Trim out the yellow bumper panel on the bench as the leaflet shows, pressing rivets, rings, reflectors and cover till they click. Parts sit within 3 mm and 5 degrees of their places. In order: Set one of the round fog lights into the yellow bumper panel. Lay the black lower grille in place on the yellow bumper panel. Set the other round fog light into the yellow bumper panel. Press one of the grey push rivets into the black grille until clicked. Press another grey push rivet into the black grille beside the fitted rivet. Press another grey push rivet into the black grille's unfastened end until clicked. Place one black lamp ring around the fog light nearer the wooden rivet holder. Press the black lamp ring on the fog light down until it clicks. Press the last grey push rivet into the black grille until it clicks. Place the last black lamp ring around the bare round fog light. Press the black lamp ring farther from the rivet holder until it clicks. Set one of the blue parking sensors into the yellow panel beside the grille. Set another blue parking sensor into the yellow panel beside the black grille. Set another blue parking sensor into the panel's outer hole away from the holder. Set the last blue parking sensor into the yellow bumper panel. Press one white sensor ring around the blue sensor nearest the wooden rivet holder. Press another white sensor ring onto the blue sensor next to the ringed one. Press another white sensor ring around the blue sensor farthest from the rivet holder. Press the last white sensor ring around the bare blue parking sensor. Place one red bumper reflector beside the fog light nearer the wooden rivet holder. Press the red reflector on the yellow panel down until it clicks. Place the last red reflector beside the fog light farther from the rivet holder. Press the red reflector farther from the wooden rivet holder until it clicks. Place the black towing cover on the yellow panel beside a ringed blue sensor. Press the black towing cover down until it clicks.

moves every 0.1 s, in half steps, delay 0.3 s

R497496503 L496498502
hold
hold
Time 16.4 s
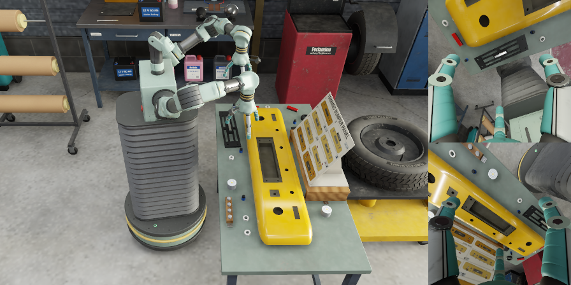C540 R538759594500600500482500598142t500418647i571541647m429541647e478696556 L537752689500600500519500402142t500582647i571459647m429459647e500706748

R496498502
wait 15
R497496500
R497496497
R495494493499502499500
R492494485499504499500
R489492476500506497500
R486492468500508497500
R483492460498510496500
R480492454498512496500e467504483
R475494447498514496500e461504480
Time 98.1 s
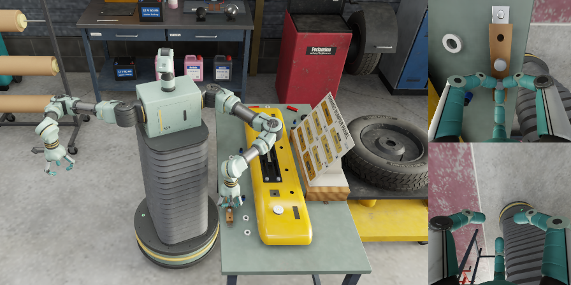C540 R324809568500600500549500587054t500465636i530517636m470517636e315764637 L522835540500600500415500448012t500514632i512493632m488493632e570760589

L500458503
L500454503
L500448503
L503444506
L509438517
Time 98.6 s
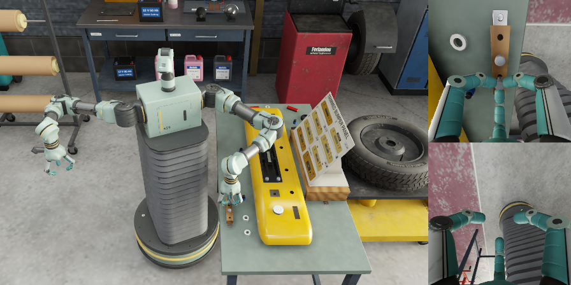C540 R324809568500600500549500587054t500465636i530517636m470517636e315764637 L522830540500600500415500448012t500514632i512493632m488493632e570757590

L525434544
L543434575
L561438611
L577446635
L584458654
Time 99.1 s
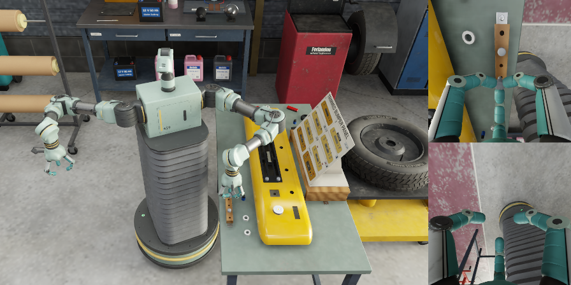C540 R324809568500600500549500587054t500465636i530517636m470517636e315764637 L524819543500600500415500448012t500514632i512493632m488493632e572750592

L587466659i480512482m520512482
L588474662t500483487i478513479m523513479
L589480663t500481484i476514475m525515475
L589484663t500480484i475515474m526515474
L589486663
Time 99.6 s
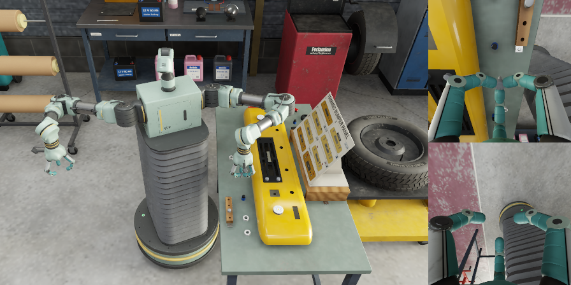C540 R324808568500600500549500587054t500465636i530517636m470517636e315764637 L538810568500600499415500448012t500514632i512493632m488493632e585745616

L589490663
L588494665
L586498663
L586500663
L588504662
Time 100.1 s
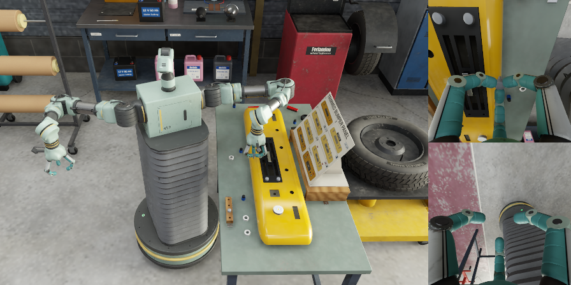C540 R324808568500600500549500587054t500465636i530517636m470517636e315764637 L555807599500600499415500448012t500514632i512493632m488493632e592747655

L588506662501500499500e401566678
L581512651
L572514634
L558518605
L543520577
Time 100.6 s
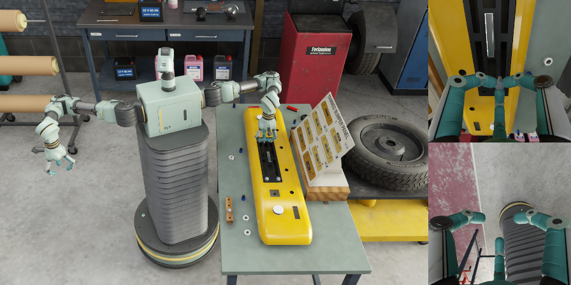C540 R324808568500600500549500587054t500465636i530517636m470517636e315764636 L571808629500600499415499448012t500514632i512493632m488493632e579760695

L526516546t500483486i478513478m522514478
Lt500486489i481511483m519512483
hold
hold
hold
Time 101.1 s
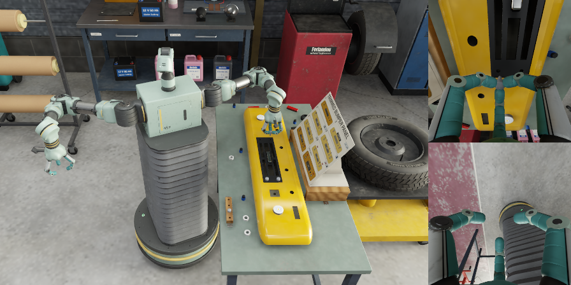C540 R324808569500600500549500587054t500465636i530517636m470517636e315764636 L581812647500600500415500448012t500514632i512493632m488493632e565764714

hold
hold
L500498497
hold
hold
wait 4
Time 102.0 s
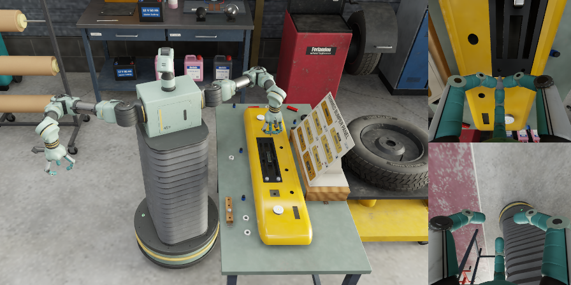C540 R324808569500600500549500587054t500465636i530517636m470517636e315764636 L581812647500600500415500448012t500515632i512493632m488493632e564764714

hold
L500516500
L500532500e496518502
L500540500
L500538500
L501534501
L500530500
L500522500
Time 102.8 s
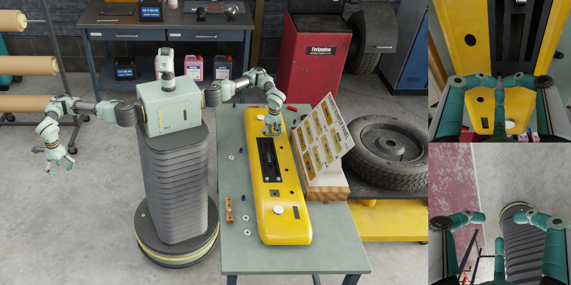C540 R324808569500600500549500587054t500465636i530517636m470517636e315764636 L581816647500600500415500448012t500515632i512493632m488493632e564765714

hold
hold
hold
L500498500
hold
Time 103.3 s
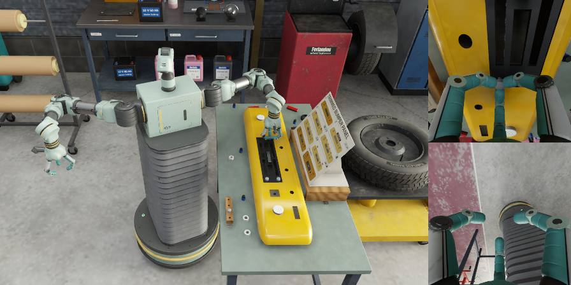C540 R324808569500600500549500587054t500465636i530517636m470517636e315764636 L581821647500600500415500448012t500515632i512493632m488493632e563767714

L500500500
L500508500
L500518500
L500528500
L500532500e496516502
L500534500
L500540500t500484488i479512481m522512480
L500538500t500482486i477513478m524514477
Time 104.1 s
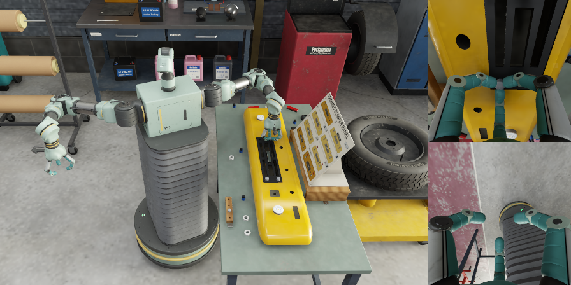C540 R324808569500600500549500587054t500465636i530517636m470517636e315764636 L581823647500600500415500448012t500515632i512493632m488493632e563768715

L501534501500500503500t500480486i475515477m526515476
L503518500t500481487
L504504501
L504496501
L503490500
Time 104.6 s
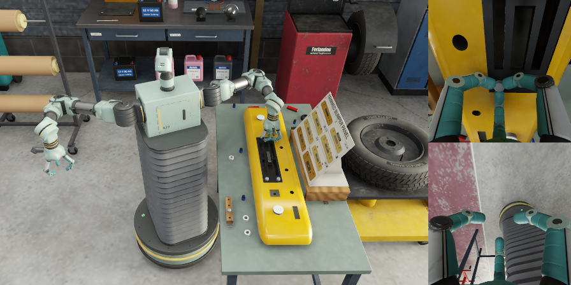C540 R323809569500600500549500587054t500465636i530517636m470517636e315764636 L581825647502600499415501448014t500514629i513492629m487492629e563769715

hold
Lt500480484i475514475m526515474
hold
hold
Lt500484488i480512482m521512481
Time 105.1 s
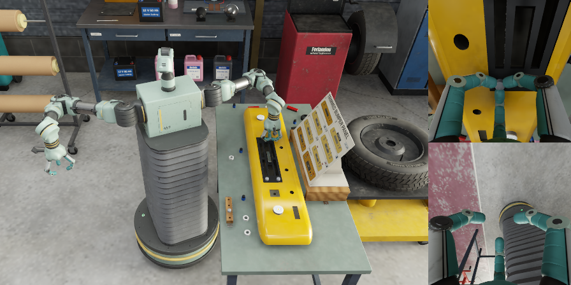C540 R324808569500600500549500587054t500465636i530517636m470517636e315764636 L581824647500600500415500448012t500514632i512493632m488493632e563768715

L501494499t500494497i492505495m508505495
L501478499t500501500i501500500m499500500
L499458501t500502500i502499500m498499500e501494499
L495436512t500504499i503498500m497498500e496486504
L487426529t500506500i506496500m494496500e481486521
L486438571500494500500t500513500i512493500m488492500e445484548
L489458612500490500500t500516505i518489508m482489508e408484573
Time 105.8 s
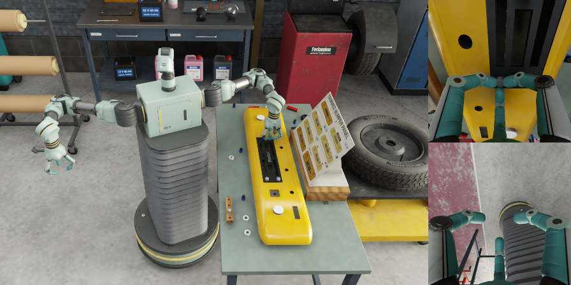C540 R324808569500600500549500587054t500465636i530517636m470517636e315764636 L581821647500600500415500448014t500516632i513493632m487493632e563767715

L513478642501482501500t500517509i517490510m484490509e389484585
L539490653501478501500t500510507e394482574
L571496647500474500500t500505504e421478550
L598502636500472500500m498499501e450482530
L618508622501470499500e486484509
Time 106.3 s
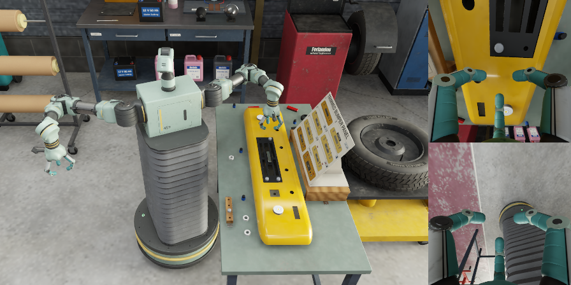C540 R324808569500600500549500587054t500465636i530517636m470517636e315764636 L580812663500600499418500443056t500535639i531482640m469482640e552765724

L629514611501468499500e515488492
L639522597503468500500e546496474
L647528583501468499500t500502501e566498460
L653534564501470499500e588506442
L656544546501470499500e600510426
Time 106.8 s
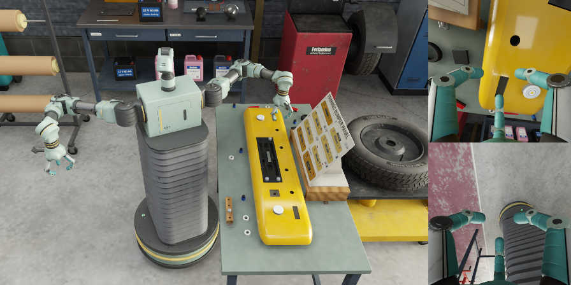C540 R324808569500600500549500587054t500465636i530517636m470517636e315764636 L599813688500600499430499429062t500538641i534480642m466480641e543761730

L658554520501472499500e615520404
L651564498503476500500
L633566473503482497500
L609562459503488497500
L579550453503492497500
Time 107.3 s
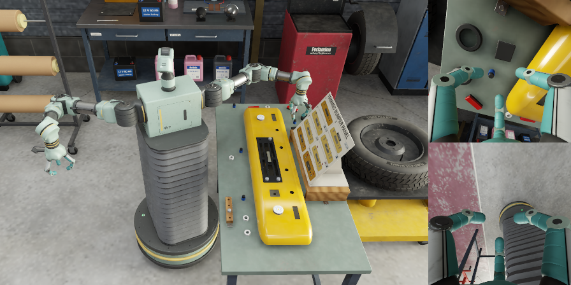C540 R324808569500600500549500587054t500465636i530517636m470517636e315764636 L628821699499600498445498416063t500540642i534480642m466480641e558762720

L555538455
L531520469
L516508482
hold
hold
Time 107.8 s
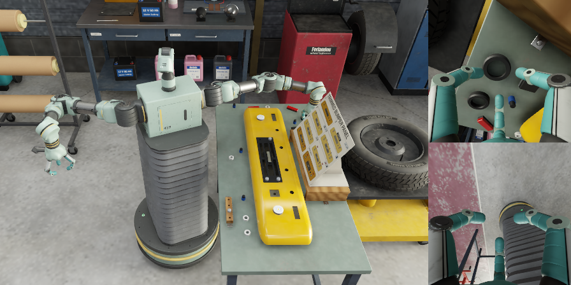C540 R324808569500600500549500587054t500465636i530517636m470517636e315764636 L646832693499600499452499412063t500540642i534480642m466480641e576765700

hold
hold
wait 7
L500518500
L501536501501500499500
L501546501
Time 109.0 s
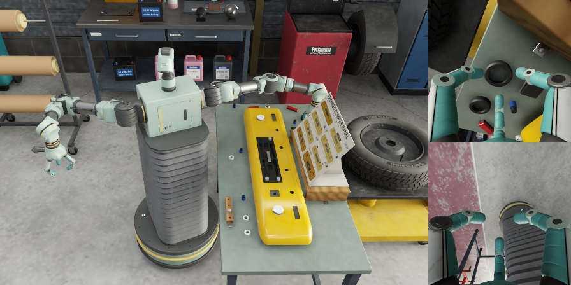C540 R324808569500600500549500587054t500465636i530517636m470517636e315764636 L647833691500600500452500412063t500540642i534480642m466480641e578765697

L501538501
L500524500
hold
hold
hold
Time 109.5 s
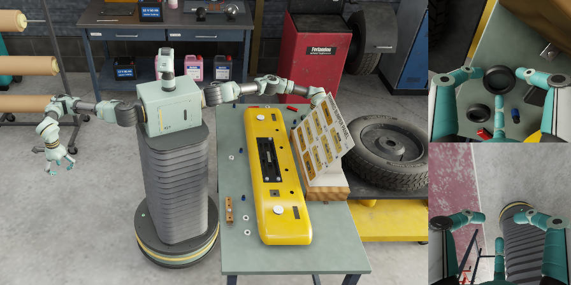C540 R324808569500600500549500587054t500465636i530517636m470517636e315764636 L648839691500600500452500412063t500539642i534480642m466480641e579766695

Lt500501500
Li501501500m500501500
Lt500499498i497503495m503503495
Lt500495494i496503494m504503494
Lm504503494
Li496502495m504502495
Lt500498502i496502500m504502500
Lt500496503i493505499m508504499
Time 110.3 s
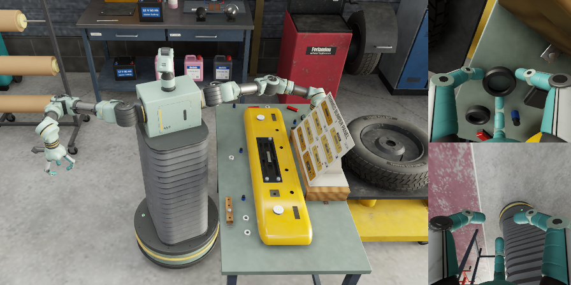C540 R324808569500600500549500587054t500465636i530517636m470517636e315764636 L648840691500600500452500412057t500538639i531482638m469482638e579767695

Lt500493502i490506499m511506499
Li489506497m511506497
Lt500492499m510506497
hold
hold
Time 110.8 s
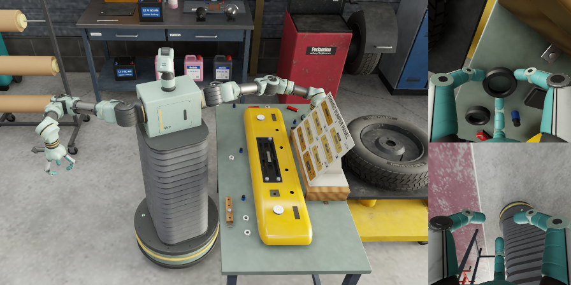C540 R324808569500600500549500587054t500465636i530517636m470517636e315764636 L648840691500600500452500412054t500536639i530483636m471483636e579767695

L500498503
L500490503e496504504
L500468503
L499440501
L497406500
L494380500
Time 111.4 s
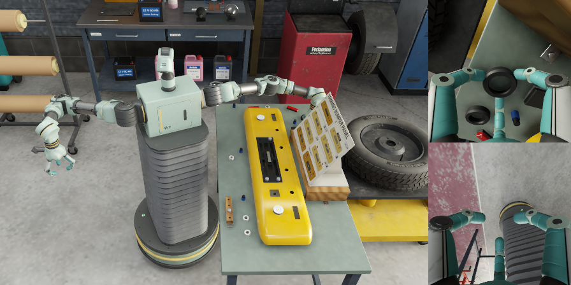C540 R324808569500600500549500587054t500465636i530517636m470517636e315764636 L648839691500600500452500412053t500536640i529483637m470483636e579767695

L482360502t500491497i491506497e484460532
L464352507e471452549
L430356509e447450579
L397366506e428452597
L372378488
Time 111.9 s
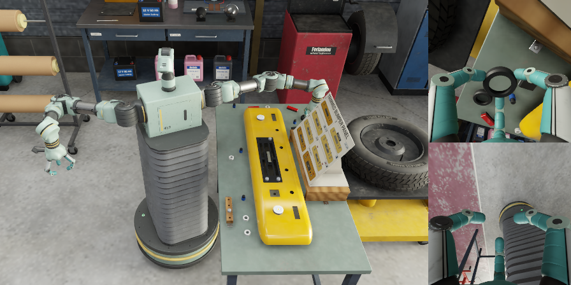C540 R324808569500600500549500587054t500465636i530517636m470517636e315764636 L647823692500600500452500413053t500536641i529483637m470483636e577761698

L360390469
L359404444
L359414423
L366424404
L369434391t500491496i490505497m509505497e478464515
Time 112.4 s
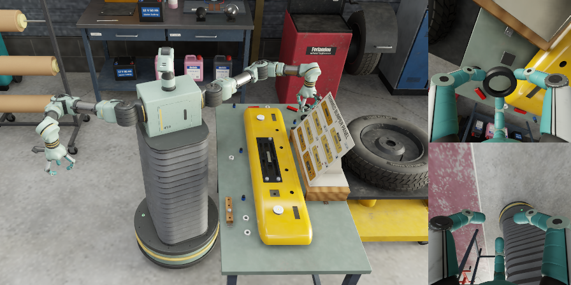C540 R324808569499600500549501587054t500465636i530517636m470517636e315763636 L630799691501600500452501412053t500536641i530484637m471483636e565753714

L375444379e501472496
L383450371e520476481
L388456362e542480460
L395460357e560480441
L400468351
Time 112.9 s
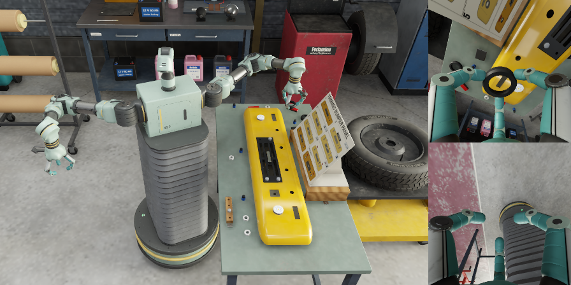C540 R324808569500600500549500587054t500465636i530517636m470517636e315764636 L605784674502600501452501412053t500535640i530483637m471483637e557747720

L404472347
L410476344e609520361
L417480348e608530341
L437486380
L457490417
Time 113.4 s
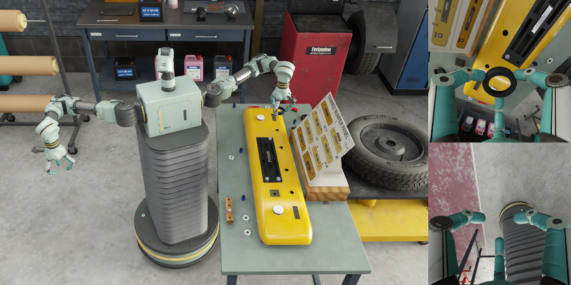C540 R324808569500600500549500587054t500465636i530517636m470517636e315764636 L586777647501600501452501412053t500535640i530483637m471482637e569743709

L474494452
L485494470
L488496475
L488498475499500501500
L489498474
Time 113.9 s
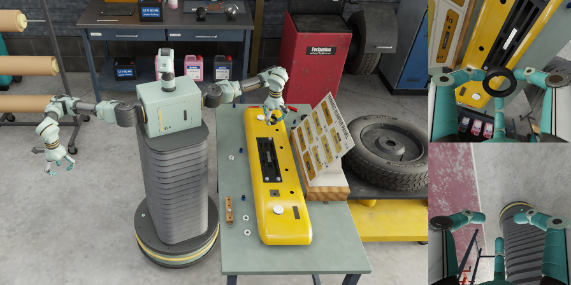C540 R324808568500600500549500587054t500465636i530517636m470517636e315764636 L575775625501600500452501412053t500535640i530483637m471482637e584748686

L489496474
L488494475i490505497m508506498
L488494475
L488494475
L486494471
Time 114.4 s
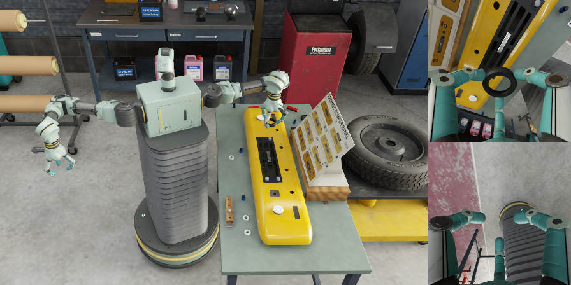C540 R324808568500600500549500587054t500465636i530517636m470517636e315764636 L572774620500600500452500412053t500535640i530483637m471482637e587751679

L476494440e514484431
L463494398m510506496e518472389
L454496360e516462352
L449498337e509452340
L453500329
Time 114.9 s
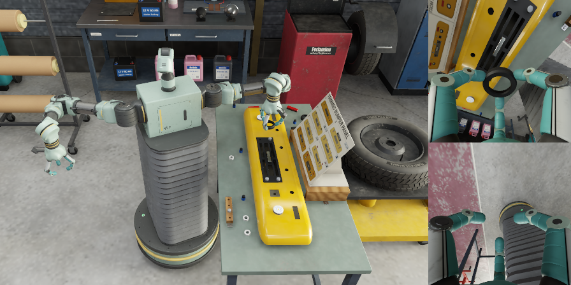C540 R324808568500600500549500587054t500465636i530517636m470517636e315764636 L570774614500600500452500412053t500535640i529482637m470483638e589750671

L457502328
L464506329499500499500
L471510327
L484516325
L495522325
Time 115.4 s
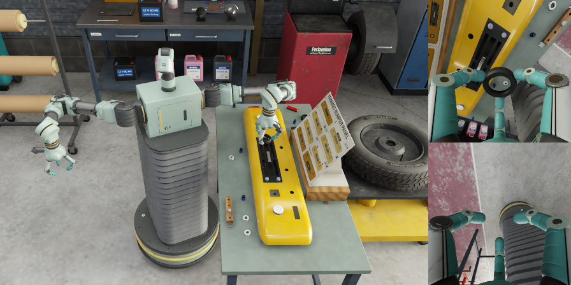C540 R324808568500600500549500587054t500465636i530517636m470517636e315764636 L562774585500600501452501412053t500535640i529482637m470483637e591743642

L512528327
L530534332i492506497m510505497
L556542342
L577550357e436518395
L587570387
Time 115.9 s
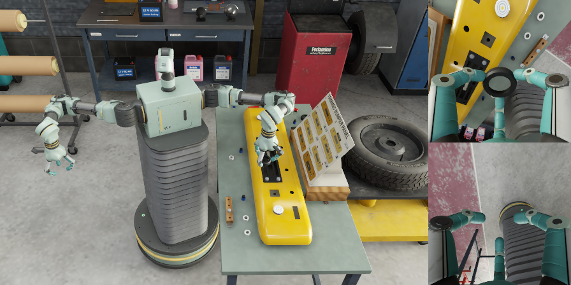C540 R324808568500600500549500587054t500465636i530517636m470517636e315764637 L559777551500600501452501412053t500535640i529482637m470483637e583740613

L582594423
L560616458
L537626483
L518618498
L507602504
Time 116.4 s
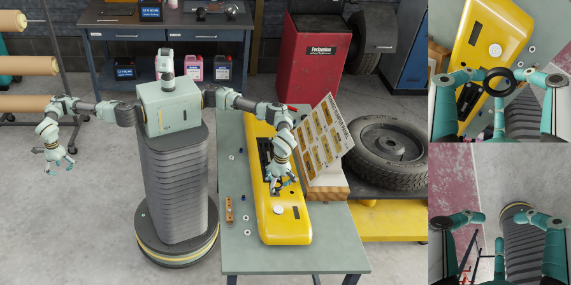C540 R324809568500600500549500587054t500465636i530517636m470517636e315764637 L571787525500600501452501412053t500535640i530483637m470482637e572743594

L502570504
hold
hold
hold
hold
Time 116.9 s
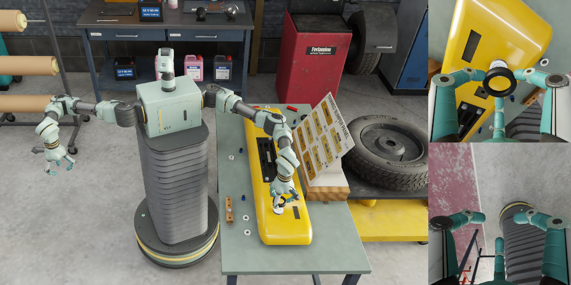C540 R324808568500600500549500587054t500465636i530517636m470517636e315764637 L575809522500600500452501413053t500535640i530483637m470482637e572756592

hold
hold
L502498504
L503498506
L502498507
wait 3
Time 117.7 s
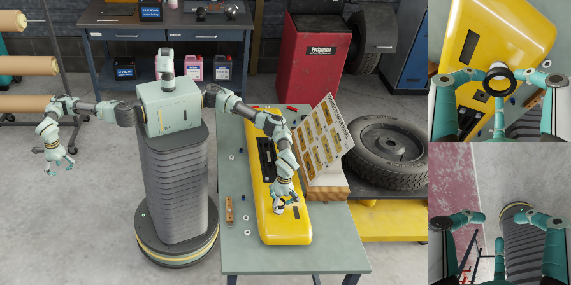C540 R324808568500600500549500587054t500465636i530517636m470517636e315764637 L576811522501600500452500412053t500535640i530483637m470482637e573757593

L500498503
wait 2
L503518503
L504538501
L504550501
L501546501
L501540501499500501500
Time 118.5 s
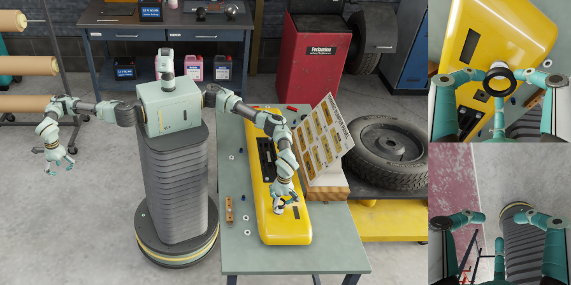C540 R324808568500600500549500587054t500465636i530517636m470517636e315764637 L576811523501600500452500412053t500535640i530483637m470482637e573758593

L500534503
L500524503e496526496
hold
hold
hold
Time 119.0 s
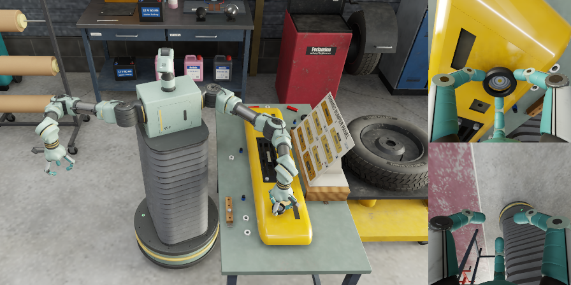C540 R324808568500600500549500587054t500465636i530517636m470517636e315764637 L576820523500600500452500413053t500535640i530483637m470482637e573763593

hold
hold
Lt500496499i495502499m505503499
L500494503t500500501i499500500m501500500
L500490503t500501502i501499502m499499502
L500484503t500502503i502499504m498499504
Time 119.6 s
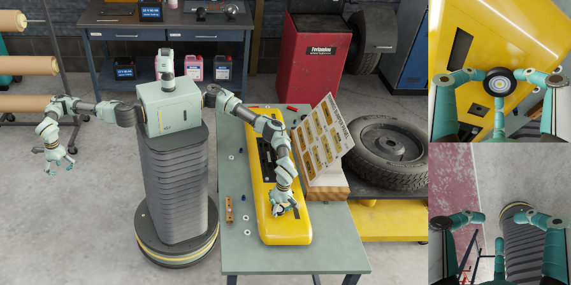C540 R324808568500600500549500587054t500465636i530517636m470517636e315764637 L576822523500600500452500412053t500535640i530483637m470482637e572765593

L503472503
L502462504t500500501i501500502
L500464503t500501500
L500476503i501500500m499500500
Lt500502499
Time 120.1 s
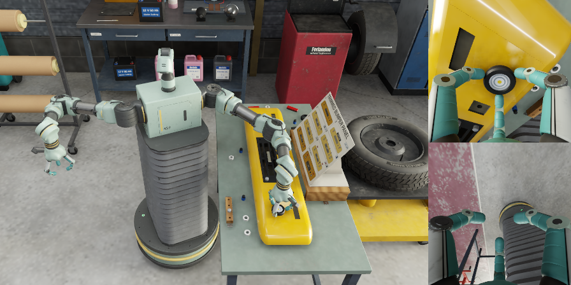C540 R324808568500600500549500587054t500465636i530517636m470517636e315764637 L576820523500600500452500412059t500538643i532481641m468481641e573764593

Li502499500m498499500
hold
hold
Lt500496496i493504491m506504491
Lt500488491i490506491m510506491
hold
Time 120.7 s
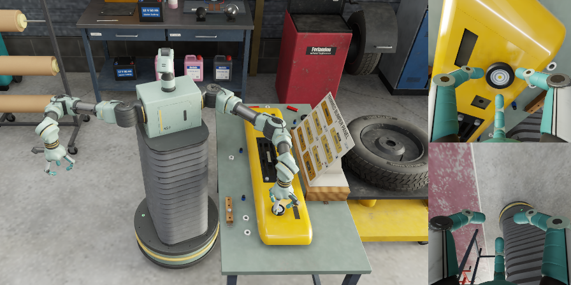C540 R324808568500600500549500587054t500465636i530517636m470517636e315764637 L576816523500600500452500412062t500539642i534480641m466480642e573762593

Li498501497m503502497
Li499501499m501501499
Lt500498502i491505495m510506495
Lt500508505i498501500m501501500
Lt500501499
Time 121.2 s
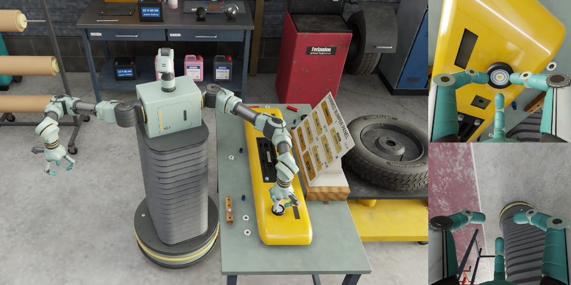C540 R324808568500600500549500587054t500465636i530517636m470517636e315764637 L576816523500600500452500412041t500527633i525486633m475486633e573762593

L500504503t500499497
L500518503
L500532503
L500540503
L500542503
